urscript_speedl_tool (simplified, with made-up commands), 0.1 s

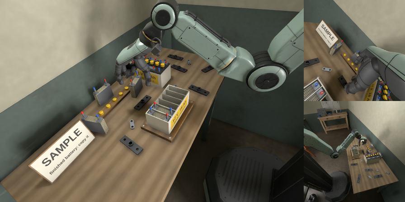R -103 382 500, 0 100 0, -98 0 19, 58, tips 19 3 149, 20 109 150, 8 52 90, -14 48 80. Base. Camera 539, -6 70 71, 100 9 0

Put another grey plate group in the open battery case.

speedl(in_tool([0.051, 0.055, -0.034, 0.00, 0.00, 0.04]), a=5)
rq_move(127)
set_thumb([0.000, 0.000, 0.000])
set_index([0.000, 0.000, 0.000])
set_middle([0.000, 0.000, 0.000])
set_ring([0.000, 0.000, 0.000])
set_base([0.000, 0.000, 0.00])
